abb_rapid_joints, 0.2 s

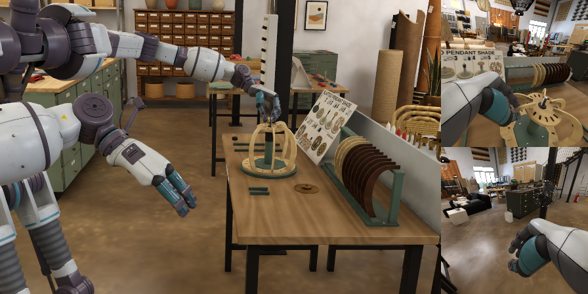R joints 67 56 -63 130 23 -77 114, 661 -153 1063, 36 44 -82, 83 -56 6, 14, tips 21 41 153, 34 75 155, 9 75 155. L joints 121 105 -122 69 146 -46 -27, 457 865 1018, 29 -54 -79, -90 -42 -5, 0, tips 22 -47 154, 30 -68 154, 5 -67 152. Torso joints 530. Base. Camera 1112 -870 1437, -43 85 -29, 89 46 2
T_ROB_R: MoveAbsJ [66.9,56.2,-62.5,129.8,23.2,-77.0,114.1], vmax, fine, tool0;
T_ROB_R: g_MoveTo 13.5;
T_ROB_R: Set_thumb [21.1,41.2,153.2];
T_ROB_R: Set_index [33.9,75.4,154.7];
T_ROB_R: Set_middle [8.5,75.0,154.6];
T_ROB_L: MoveAbsJ [121.4,104.7,-121.6,69.4,146.1,-46.5,-26.5], vmax, fine, tool0;
T_ROB_L: g_MoveTo 0.0;
T_ROB_L: Set_thumb [21.9,-47.1,153.5];
T_ROB_L: Set_index [30.3,-68.2,154.1];
T_ROB_L: Set_middle [4.9,-66.7,152.3];
Set_torso [530.0];
Set_base [0.0,0.0,0.0];

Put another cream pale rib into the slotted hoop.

T_ROB_R: g_MoveTo 13.3;
T_ROB_R: Set_thumb [21.2,41.7,153.3];
T_ROB_R: Set_middle [8.3,74.7,154.6];
T_ROB_L: MoveAbsJ [121.5,104.5,-122.0,69.2,146.5,-46.3,-26.8], vmax, fine, tool0;
T_ROB_L: Set_thumb [22.4,-59.1,149.6];
T_ROB_L: Set_index [29.9,-62.2,151.9];
T_ROB_L: Set_middle [5.5,-61.5,149.8];
Set_base [0.0,0.2,0.0];
